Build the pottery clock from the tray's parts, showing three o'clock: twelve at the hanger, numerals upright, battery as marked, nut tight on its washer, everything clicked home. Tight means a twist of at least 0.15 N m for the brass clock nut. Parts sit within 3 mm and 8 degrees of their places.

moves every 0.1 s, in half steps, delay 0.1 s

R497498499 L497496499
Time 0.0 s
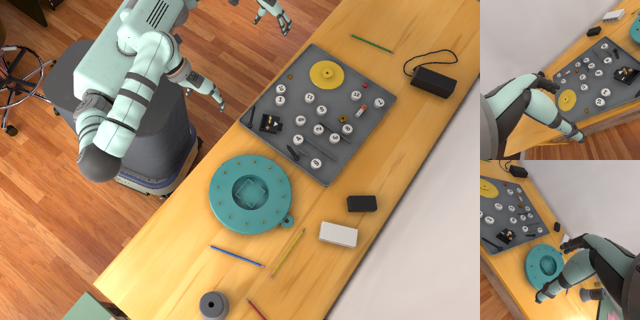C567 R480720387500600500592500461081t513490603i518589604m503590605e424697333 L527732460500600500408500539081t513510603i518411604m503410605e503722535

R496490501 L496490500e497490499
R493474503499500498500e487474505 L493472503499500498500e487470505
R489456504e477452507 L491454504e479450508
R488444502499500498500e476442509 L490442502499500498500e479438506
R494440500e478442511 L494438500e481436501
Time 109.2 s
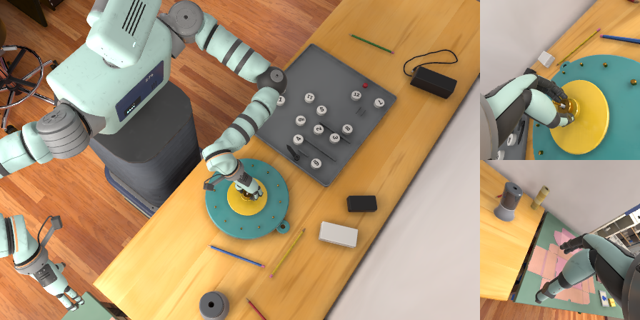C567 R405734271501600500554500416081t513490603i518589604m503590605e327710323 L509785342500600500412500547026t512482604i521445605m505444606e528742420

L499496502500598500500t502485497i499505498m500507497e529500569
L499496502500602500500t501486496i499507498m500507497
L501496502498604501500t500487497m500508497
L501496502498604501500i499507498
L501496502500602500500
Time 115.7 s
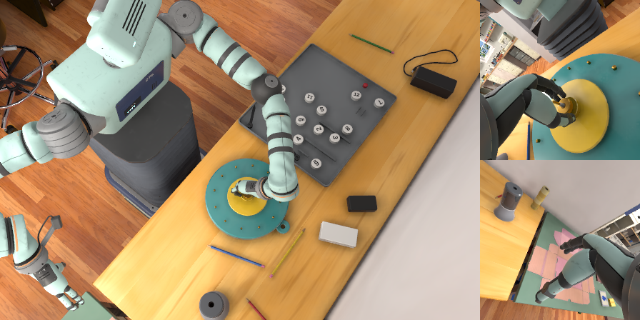C567 R405734271501600500554500416081t513490603i518589604m503590605e327710323 L509785342501600500598499483033t513483604i520438605m505438605e523736408

L499496504500428500500
L501498504498408501500
L501498502498400501500e538508583
L501496502498398501500
L499496502498398501500
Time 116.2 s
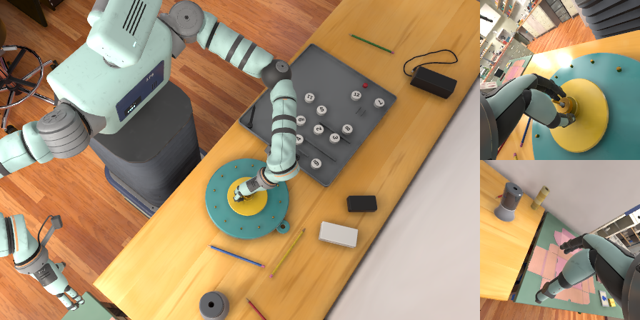C567 R405734271501600500554499416081t513490603i518589604m503590605e327709323 L509785342501600501577498564033t513484604i520438605m505438605e533738427

L499498502498398501500
L499498502498400501500
L499496502497400503500
L501496502498398501500
L501496502498396501500
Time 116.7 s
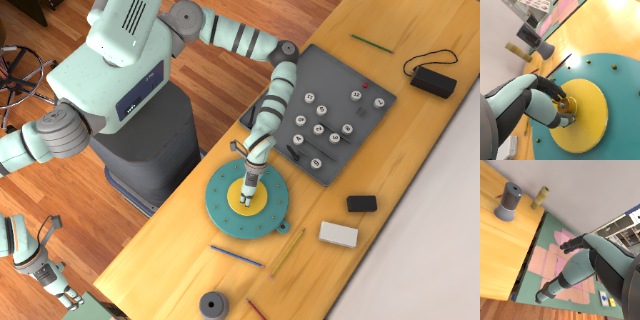C567 R405734271501600500554500416081t513490603i518589604m503590605e327709323 L509785343500600501501499600033t513484604i520438605m505438605e536734434

L501496502498396501500
L501496502500398500500t500496500i500504500m500503500
L501496502499398498500t500495500i500505500m500504500
L501498502501404498500t500495500i500505500m500504500
L501496502501428498500t500496500i500505500m500499500
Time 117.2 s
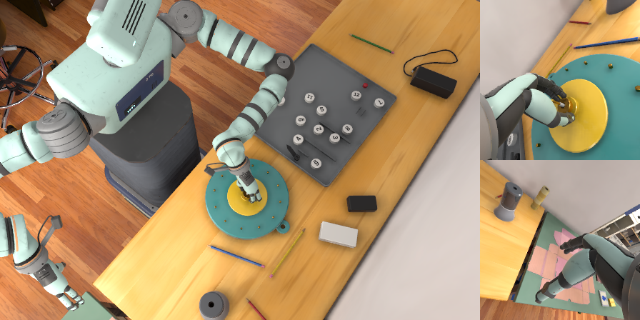C567 R405734271501600500554500416081t513490603i518589604m503590605e327709323 L509785342499600499418500558027t513481604i520442605m505441605e529735418

L501496502501458498500t500501500i500505500
L501498502501498498500
L501498504500536500500t501494499i499502499m500503500
L501498504501570502500t501487497i499504499m500506499
L499498502500592500500t501483496i499507498m500508498
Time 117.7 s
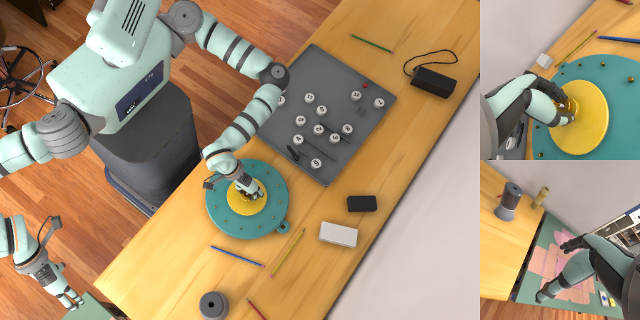C567 R405734271501600500554500416081t513490603i518589604m503590605e327709323 L509785342500600500415500553025t513480605i520444606m505441605e530736420

L499498502499602498500i499508498
L501498502500604500500i499510497
L501498502500604500500t500485496
L501498502500604500500
L501498502500602500500
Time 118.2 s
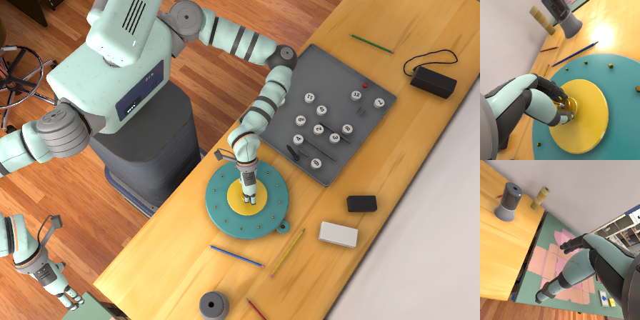C567 R405734271501600500554499416081t513490603i518589604m503590605e327709323 L509785342501600501494499600022t513479604i521444606m505444605e536735434

L502496501501602502500
L502496501501602502500
L502498501498602501500
L501498502500602500500
L501496502500604500500
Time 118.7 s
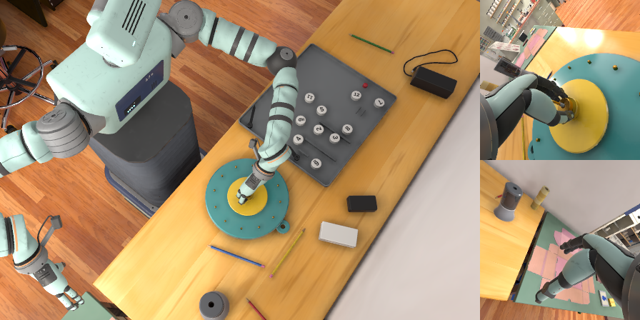C567 R405734271501600500554499416081t513490603i518589604m503590605e327709323 L509785343501600500579499562022t514478604i521444606m505444605e532737425

L499496502500604500500
L499496502500594500500
L499496502502572499500
L499496502502548499500
L499496502499524498500
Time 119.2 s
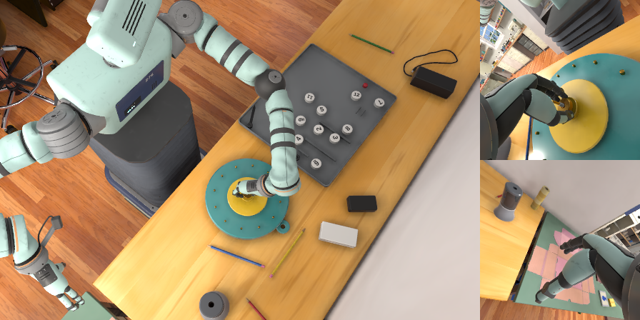C567 R405734271501600500554500416081t513490603i518589604m503590605e327709323 L509785343500600500599500485022t513478604i521444606m505443605e522735407

Lt499488497i498509498
Lt499487497
L499496502500500500500t499486496i498510497
Lt500491498i499506498m500503499
Lt500498500i500501500m500501500
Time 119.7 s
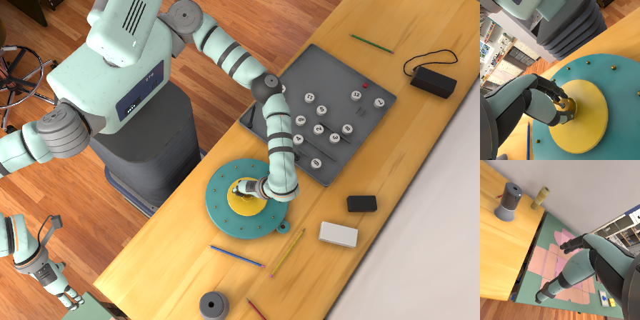C567 R405734271501600500554500416081t513490603i518589604m503590605e327709323 L509785343500600500598500479024t513479605i521444606m505443605e522735406

Lt500501500i500499500m500499500
Lt500501500i500498500m500498500
Lt500502500i500498500m500498500
Lt500502500i500497500m500497500
Lt500504500i500495500m500496500
Lm500497500
Lt500502500i499498500
hold
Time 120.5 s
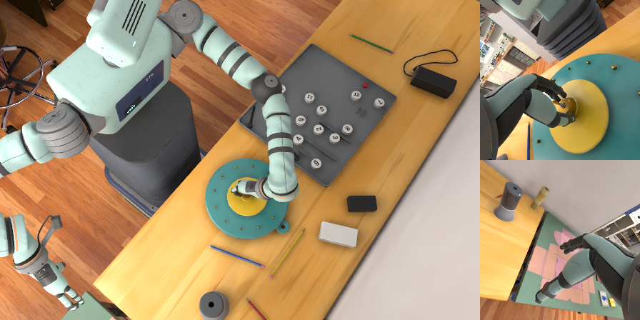C567 R405734271501600500554500416081t513490603i518589604m503590605e327709323 L509785342500600500598500479034t513484605i521438606m505438605e522735406

L501498502500494500500
L501498502500480500500
L499496504500458500500
L499496504498432501500
L501498504498412501500
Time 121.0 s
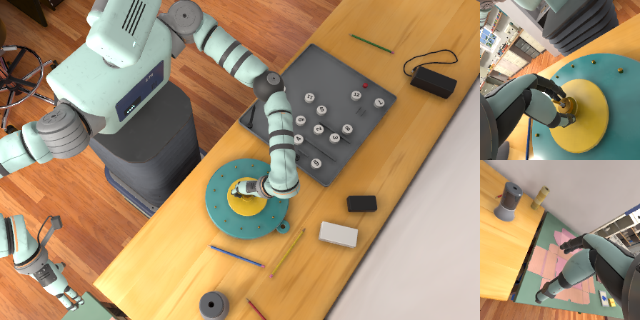C567 R405734271501600500554500416081t513490603i518589604m503590605e327709323 L509785342501600500600499502034t513484605i520438606m505438605e527737414

L501496502498402501500e538504579
L501496502498400501500
L501496502498400501500
L499498502498400501500
L499498502499402502500
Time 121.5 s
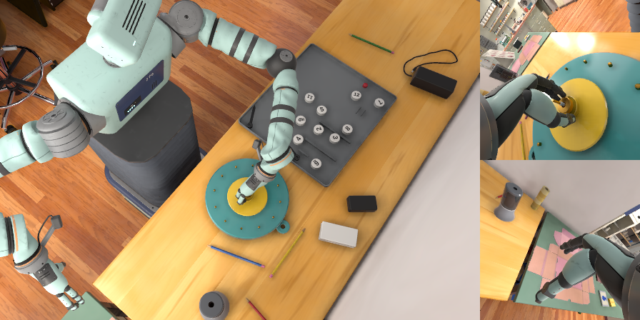C567 R405734271501600500554499416081t513490603i518589604m503590605e327709323 L510785342502600501558498582034t513484605i520438606m505438605e535734433

L499496502499402502500t500494500i500505500m500503501
L499496502498402501500t500493500i500507500m500504501
L501496502498408499500i500507499m500505500
L500496500498430499500i500507499m500500499
L500496500498460501500t500495499i499503499m500503499
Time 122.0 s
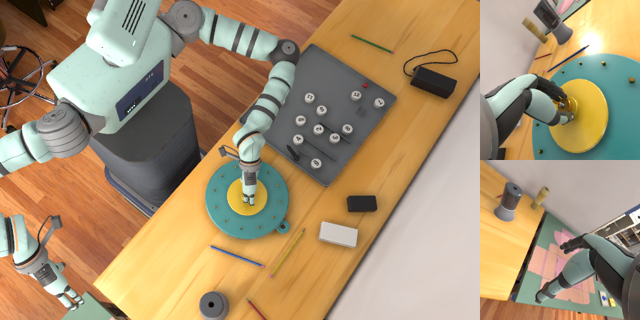C567 R405734271501600500554500416081t513490603i518589604m503590605e327709323 L509785342500600500474500597025t513480605i520443606m505441606e535732431

L501496502500496500500t501488497i499504499m500505499
L501498504500532500500t502485496i499505499m500506499
L501498502500564500500t502487496
L501498502500584500500t502486496i499507498m500504498
L501498502500592500500t501485496i499508498m500505498e504496505
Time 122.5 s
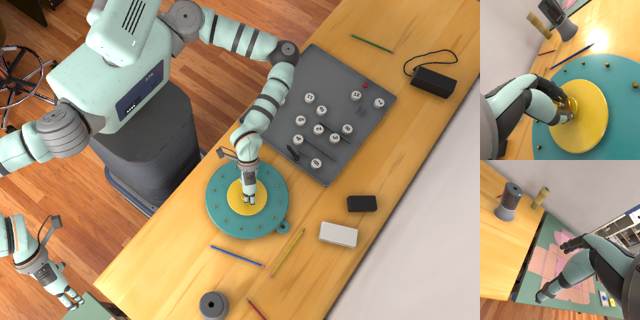C567 R405734271501600500554499416081t513490603i518589604m503590605e327709323 L509785343500600500497500600022t513478605i520443606m505443605e536730434

L502498501500594500500
L502496499500594500500
L500496500500586500500
L499496502500566500500
L499496502500542500500t497485496
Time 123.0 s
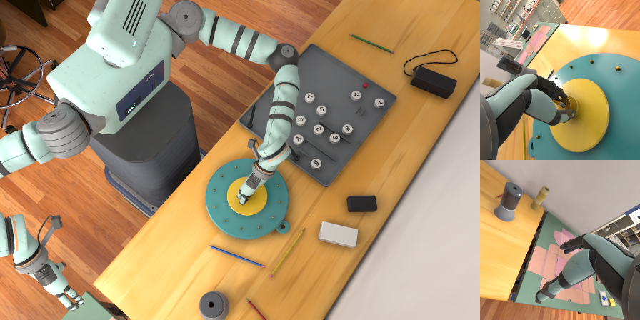C567 R405734271501600500554500416081t513490603i518589604m503590605e327710323 L509785342500600500572500570022t516478605i520443606m505444605e534734428

L499496502500520500500
hold
Lt495486495i499509497
hold
hold
Lt495487496i499507498m501503499
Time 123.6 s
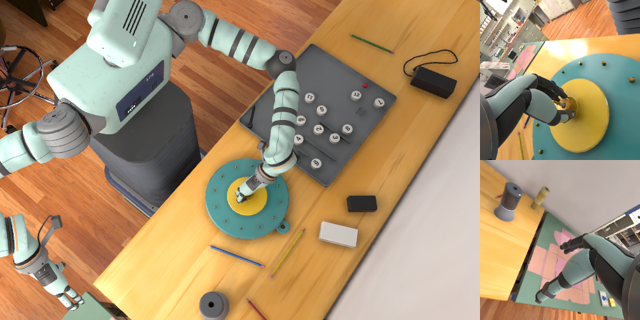C567 R405734271501600500554499416081t513490603i518589604m503590605e327710323 L509785342500600500580500559023t516479605i521443606m505443605e533735427

Lt498494499i499503500m500501500
Lt501500500i500499500m500499500
Lt500501500i500498500
Lt500501500i500498500m500499500
Lt499502500i500498500m500498500
Lt500504500i500496500m500496500
hold
Lt499502500i500497500m500498500
Lt498501500m500499500
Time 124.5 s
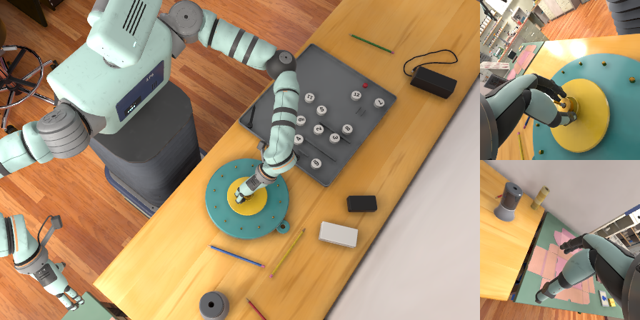C567 R405734271501600500554500416081t513490603i518589604m503590605e327710323 L509785342500600500581500559033t516483605i521438605m505439605e533735426

Lt497500500i499500500
L499498502500488500500
L499498502500472500500t498498500i499502500
L501496502500446500500t499495500i500505500m501504500
L501496504498422501500t499495500i500505500
L499496504498426501500t499495500i500505500m500504501
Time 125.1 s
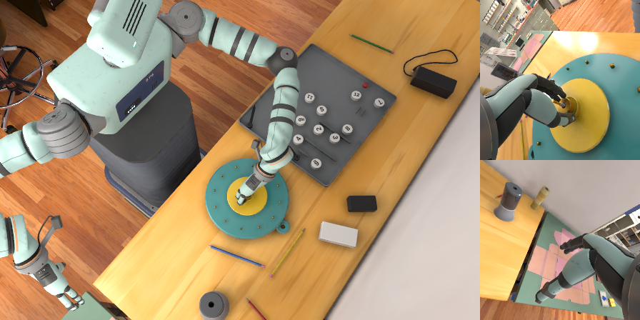C567 R405734271501600500554500416081t513490603i518589604m503590605e327710323 L509785342501600501558499581028t513481605i520441606m505440605e536731432

L497496503498446501500t500499500i500501500m500500501
L498496501498470501500t502487496i499507498m500505498
Lt503475491i498512496m499511495
L501496502500508500500t504468487i498515495m499513494
L498496501500526500500
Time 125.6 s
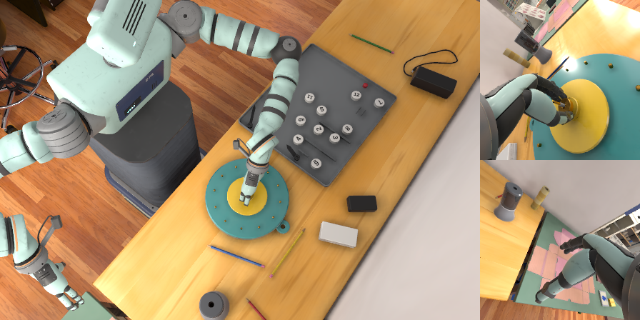C567 R405734271501600500554500416081t513490603i518589604m503590605e327710323 L509785343500600500530500595021t513478604i520444605m505444604e537729434

L498496501500540500500t504469487i498516495m500513495
L498496501500546500500
L498496501500550500500
L499496502500552500500m500511495
L497496503500548500500
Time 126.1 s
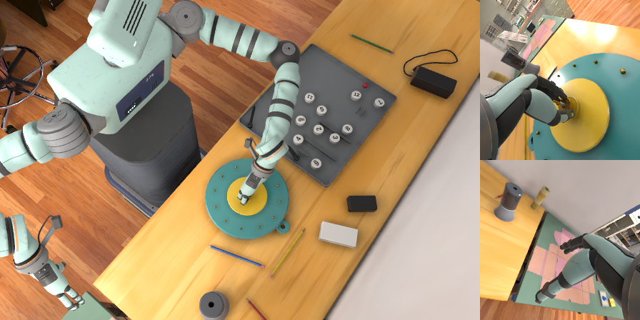C567 R405734271501600500554500416081t513490603i518589604m503590605e327710323 L509785342501600500563500578020t516477604i520443605m505445604e535732430

L497496503500542500500t498470487i498517494
L497496503500528500500
L497496503500512500500
Lt495470487m500510496
hold
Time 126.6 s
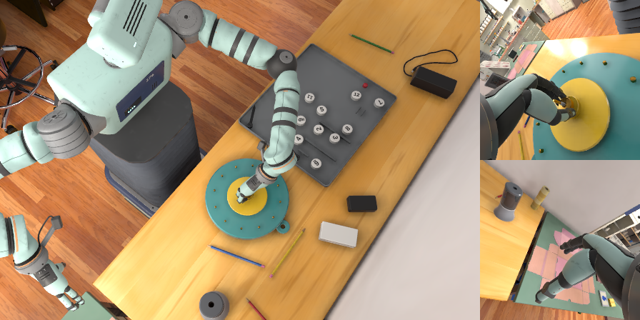C567 R405734271501600500554500416081t513490603i518589604m503590605e327710323 L509785342500600500580500560020t518477604i519443605m504446604e533734426

hold
Lt497480493i500512497m500506498
Lt499495499i500503500m500502500
Lt500501500i500499500m500499500
Lt500501500i499498500m500499500
Lt500501500i499498500m500498500
Lt500502500i499497500m500498500
Lt498505500i500496500m501494500
Lt496505500i501497500
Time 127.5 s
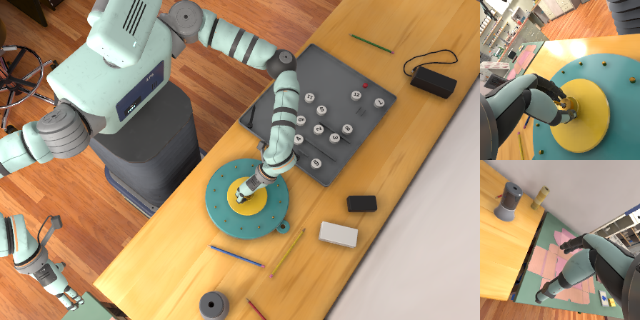C567 R405734271501600500554500416081t513490603i518589604m503590605e327710323 L509785342500600500580500559027t518481605i519440606m504443605e533734426

Lt496503500
Lt497500500
Lt498499500
hold
Lt499500500
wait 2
L499498504500484500500
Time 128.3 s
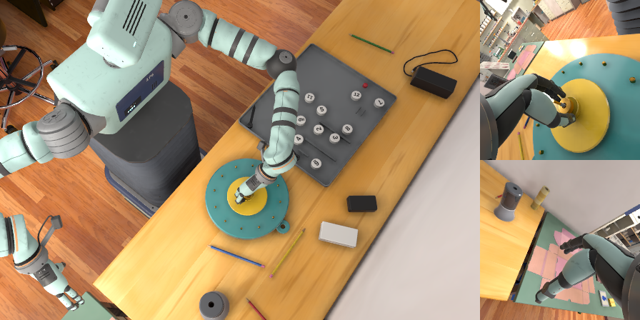C567 R405734271501600500554500416081t513490603i518589604m503590605e327710323 L509785342500600500580500559034t513484605i520437606m505438605e533734426

L499498504500464500500t499497500i500504500m501502501
L501496502500438500500t499494500i500507500m501504501
L501496502498420501500m500505501
L499496502498432501500t500495500i500507500m500506500
L499496502498452501500t501500499i500502499m500506499
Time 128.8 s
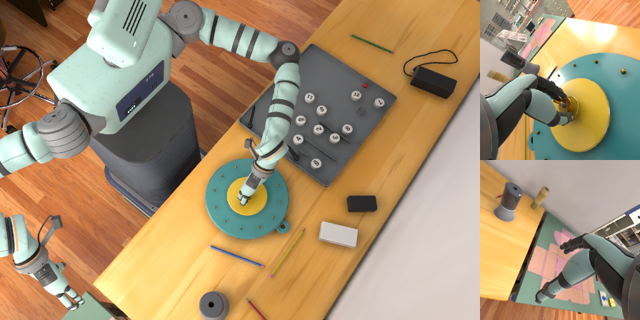C567 R405734271501600500554499416081t513490603i518589604m503590605e327710323 L509785342501600500542500591026t512480605i520442606m505441606e537728433

L499496502498474501500t502488497i499507498m500506498
L499498502500494500500t504475492i498512496m499509496
L499498502500516500500t504466486i498517494m499513493
L499496502500532500500t504470489i498515495m499512495
L499496502500542500500t503474490i498514495m500510495
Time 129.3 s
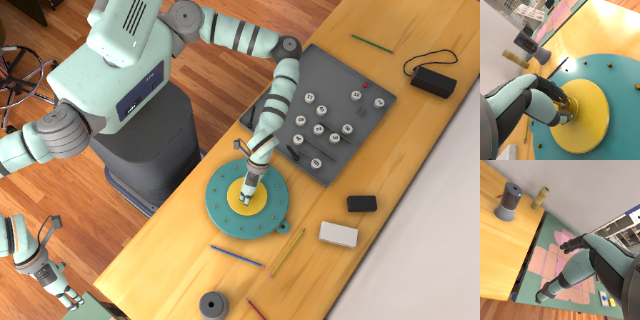C567 R405734271501600500554499416081t513490603i518589604m503590605e327710323 L509785342501600500535500594021t513478604i520444606m505445605e537728433

L499496502500546500500t501472490i498515495m500511496
L499496502500548500500t500470487i498518494m500512495
L497496503500550500500t500469487
L497496503500546500500t500469486
L495496505500538500500i497519493
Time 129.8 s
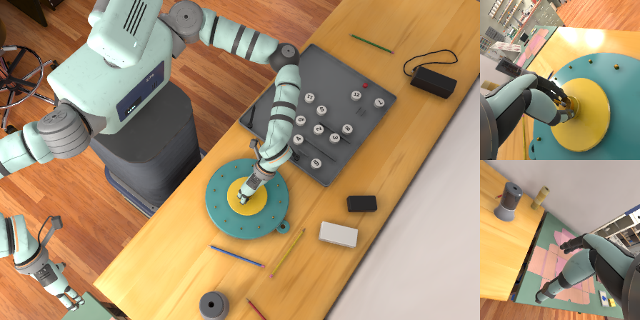C567 R405734271501600500554500416081t513490603i518589604m503590605e327710323 L510785342500600500572500570020t516477604i520443606m504447604e534733428

L495496505500524500500
Lt496470487i497520493
hold
Lt494470487
hold
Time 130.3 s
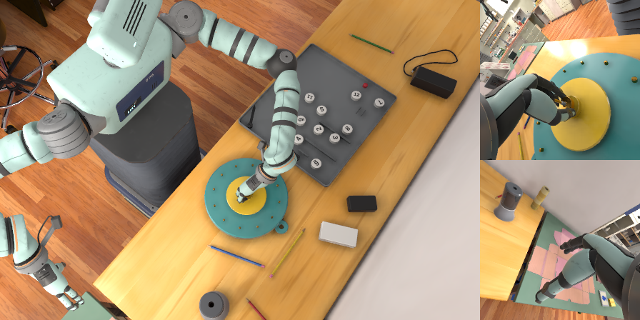C567 R405734271501600500554499416081t513490603i518589604m503590605e327710323 L509785342500600500581500559020t518477604i519443606m504447604e534734427

hold
Lt496484495i500511497m501505498
Lt501500500i500501500m500501500
Lt500501500i500499500m500499500
L501498502t500501500i499498500m500499500
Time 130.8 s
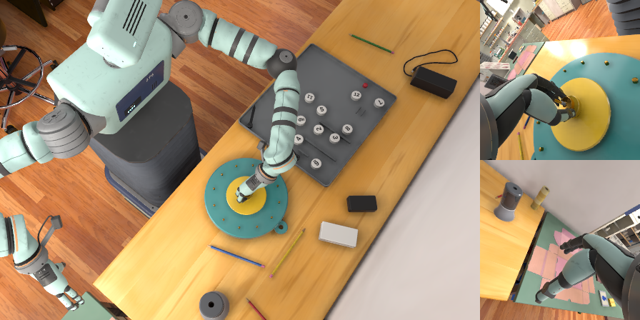C567 R405734271501600500554500416081t513490603i518589604m503590605e327710323 L509785342500600500581500559022t518479605i519442606m504446605e534733426

Lt499501500i499498500m500498500
Lt499502500i500498500m500497500
Lt497506500i500495500m500493500
Lt496504500i501497499m501494500
Li501499499
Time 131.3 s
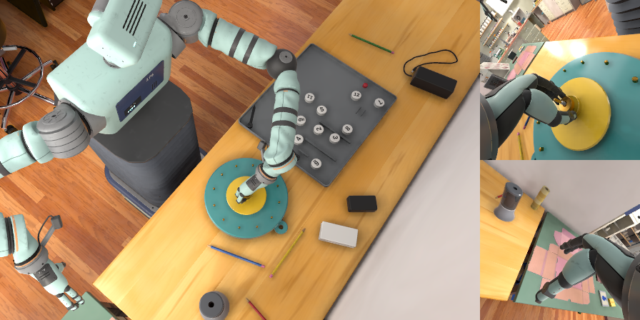C567 R405734271501600500554500416081t513490603i518589604m503590605e327710323 L509785342500600500581500559033t516484605i519437606m504440605e533734426

Lt497500500m501498500
Li501501500
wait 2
L497496505500482500500
L495496505499462498500t499497500i500503500m501502500
L497498505499438498500t499495500i500505500m501504500
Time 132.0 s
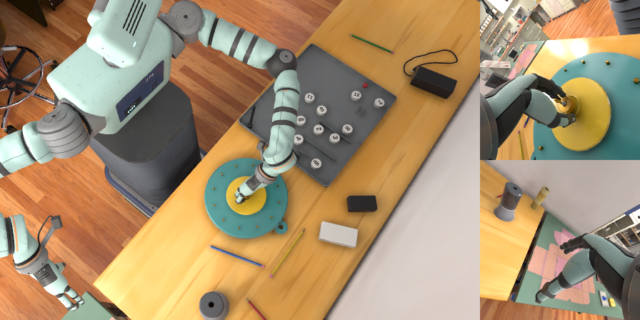C567 R405734271501600500554500416081t513490603i518589604m503590605e327710323 L509785343500600500575500567033t513484605i520438605m505438605e535732429

L499496502500422500500t500495500i500505500m500504500
L499496502499432502500t500495500i500505500m500505500
L499496502499452502500t501500500i500501500m500505500
L499496502498474501500t501500500i500499500m500505500
L501496502498494501500t501497500i500502500m499500500
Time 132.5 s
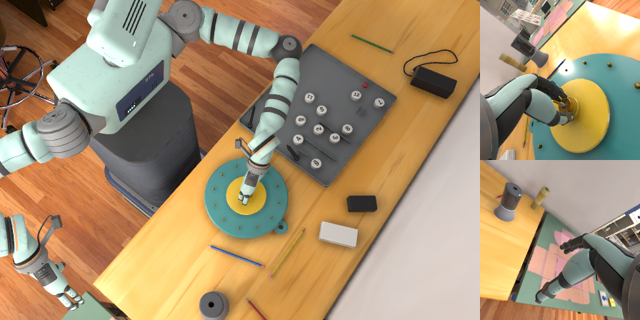C567 R405734271501600500554500416081t513490603i518589604m503590605e327710323 L509785343500600500529500596025t512481605i520443606m506444605e537726434

L501498502500516500500t501484496i499508498m500504498
L499498502502532499500t502475492i498512497m500509496
L499498502500542500500t502475491i498512496
L499496502500546500500t501475491i498513496m499510496
L499496502500548500500t500473489i499515495m499511495
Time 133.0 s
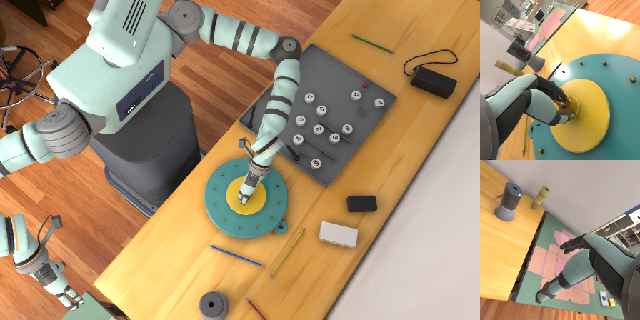C567 R405734271501600500554500416081t513490603i518589604m503590605e327710323 L509785343500600500550500586021t516478604i519443605m505445605e536729432

L497498503500550500500t498471488i499517494m500512495
L497496503499546498500t497469487i498518494
L497496503500538500500t497470487
L497496503500522500500
hold
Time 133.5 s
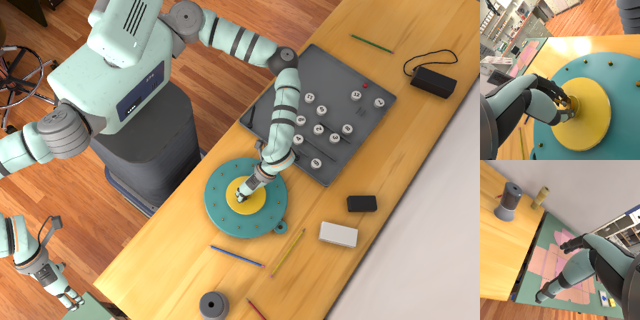C567 R405734271501600500554500416081t513490603i518589604m503590605e327710323 L509785342500600500580500561019t514477604i520443606m505448604e534733427

hold
Lt502478492i498515496m500507497
Lt501492498i500505499m500502499
Lt503503501i500499500m500499500
Lt504504501i500498500m500497501
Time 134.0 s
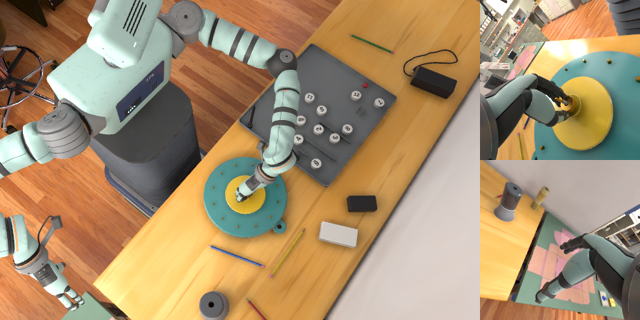C567 R405734271501600500554500416081t513490603i518589604m503590605e327710323 L509785342500600500581500559016t507474603i520442606m505449604e534733426

Lt503504501i500498500m500497501
L499498504500500500500t502503500i500498500m500497500
Lt502506500i500495500m500493500
Lt502506500i500496500m500491500
Lt502504500i500499499
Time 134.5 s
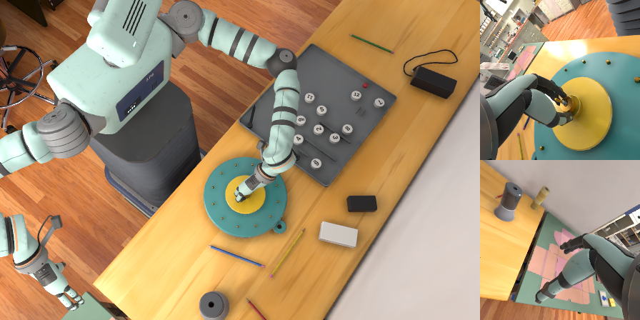C567 R405734271501600500554500416081t513490603i518589604m503590605e327710323 L508785343500600500581500559029t511481604i520438606m505442605e534733427

Lm500497500
Lt501500500
hold
hold
L497496505500486500500
L496496507500466500500e510484522
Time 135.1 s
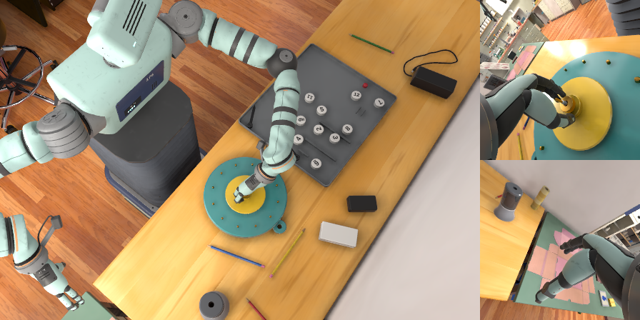C567 R405734271501600500554500416081t513490603i518589604m503590605e327710323 L508785343500600500578500563034t513484604i520438605m505437605e534733427

L498498507499440498500
L501498504499420498500t500498500i500502500m500502500
L499496504498414501500t500496500i500504500m500504500
L497496503499416502500t500496500
L498496501499432502500t500496500i500504500m500504500
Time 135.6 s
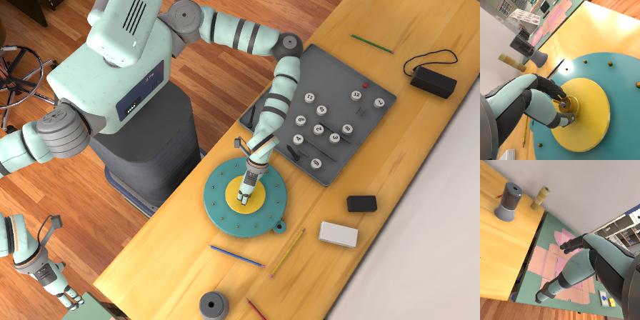C567 R405734271501600500554499416081t513490603i518589604m503590605e327710323 L508785344501600501519499598028t513481604i520441605m505441605e537723433

L501496502498454501500t500501500i500504500m500504500
L501496502498478501500i500504500m500504500
L501496502500496500500i500499500m500504500
L501498502500512500500m500504500
L501498502500528500500t501495500i499502500m500501500
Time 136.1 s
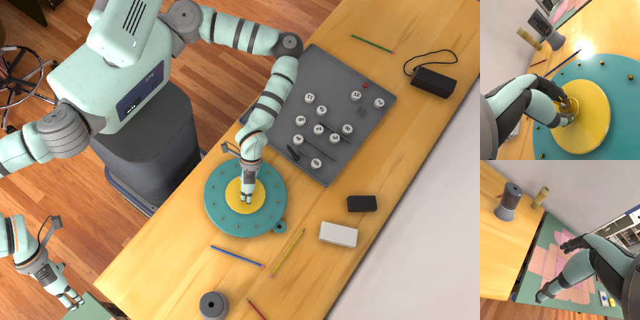C567 R405734271501600500554500416081t513490603i518589604m503590605e327710323 L508785343500600500502500600026t512482604i520443605m505445605e537723433

L501496502500538500500t501483496i499509498m500506497
L499496502500542500500t501481495i499510498m500507497
L499496502500546500500t501482495
L499496502500546500500t501480494i498511497m499508497
L497496503498546501500t500477492i498514495m499509496
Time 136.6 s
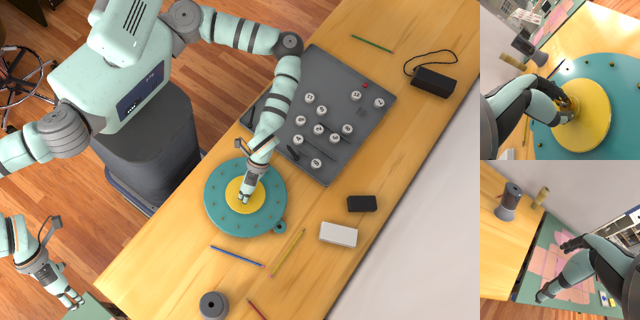C567 R405734271501600500554500416081t513490603i518589604m503590605e327710323 L509785343500600500541500591021t515479604i520443605m505448604e537723433

L497496503499548498500t499474491i498516495m500509496
L497496503499548498500t499472489i498517494m500510495
L497496503500546500500t497472489
L495496505500542500500i498518494m500508496
L495496505500536500500t505473489i497522492m500509497
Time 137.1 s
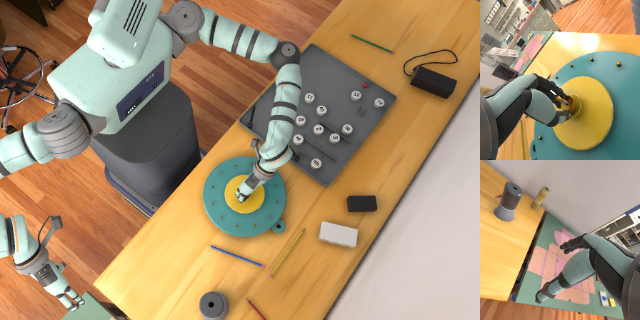C567 R405734271501600500554500416081t513490603i518589604m503590605e327710323 L508785343500600500575500566009t507470602i520443605m504455601e535729428

L496496507500520500500t509477490i498520494m500507498
Lt509484493i498519494m500507498
L503500510501502498500t507486494i499517494m500510496
Lm500511495
Lt505487493i497515494m500513494
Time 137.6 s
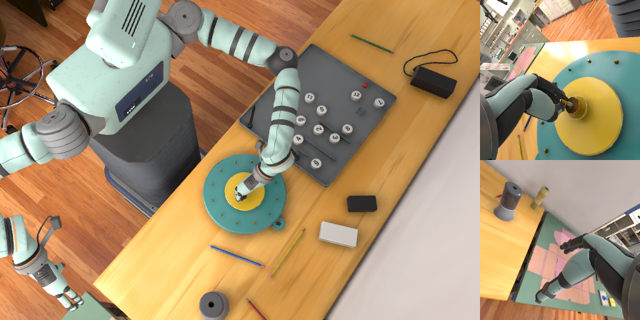C567 R404734271501600500554500416081t513490603i518589604m503590605e327710323 L507785343500600500581500559000t512458599i521453604m505454603e534730427

Lt504487493i496514494
Li496514494
Lt503490495i497515494m501504499
Lt501519507i502495501m502486506
Lt501524507i502490501m501481506
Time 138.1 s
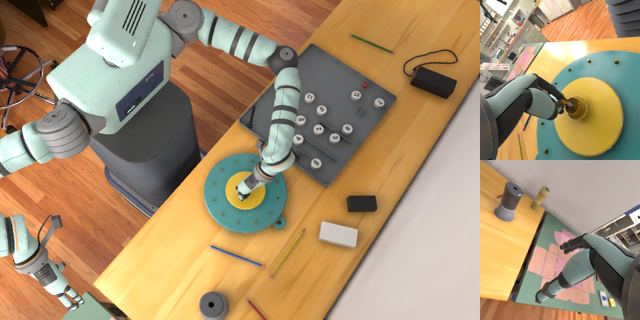C567 R405734271501600500554500416081t513490603i518589604m503590605e327710323 L508785343500600500581500559000t512455598i517453605m503463600e534730427

Lt500528506i502486500m501477505
Lt500531506i501488500m500483502
Lt502530504i501493500m501490501
Lt505525502m501495500
Lt504512500
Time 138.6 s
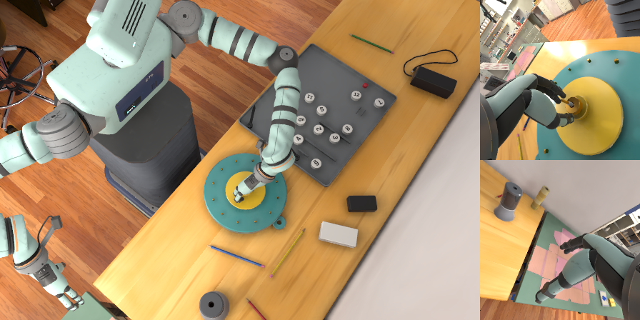C567 R405734271501600500554500416081t513490603i518589604m503590605e327710323 L508785343500600500581500559039t513490604i520438605m505439605e534730427

L499498502t500497500
Lt499491500
Lt499491500
hold
hold
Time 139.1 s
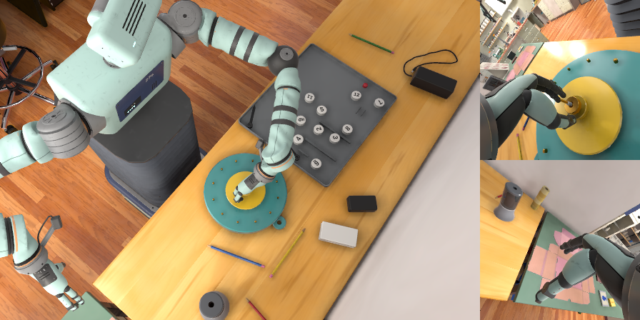C567 R405734271501600500554500416081t513490603i518589604m503590605e327710323 L508785343500600500581500559034t513485604i520438605m505438605e534730427

hold
L499498517500484500500
L497498528500466500500
L500496521500442500500
L501496510500420500500t500498500i500503500m500502500
L499496504498412501500t500496500i500505500m500505500
